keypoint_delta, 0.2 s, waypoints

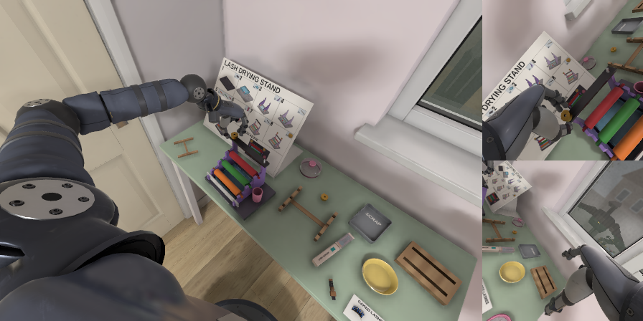R 454 474 20, 8 94 33, 21 -34 92, 96, tips 15 -12 123, 24 105 125, 7 107 126, -10 40 66, -21 39 60. L -24 534 544, 1 100 1, -91 1 -42, 29, tips 15 -25 124, 24 -69 126, 6 -68 125, -10 -40 62, -22 -40 56. Base. Head 33 51. Camera 703, 0 78 62, 100 0 0

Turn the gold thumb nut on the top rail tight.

R501500500500500500497499501t499500500i500500500m500500500r500500500l501500500 L499499500519501473484501524t500500500i500500500m500501500r500500503l500500502 B500500500 E499500
